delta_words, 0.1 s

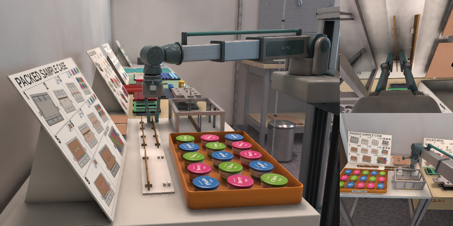R -62 298 1136, 0 100 0, -99 0 -11, 16. Camera 328, 0 24 97, 100 0 0

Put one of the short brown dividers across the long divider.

R right 0 close 16
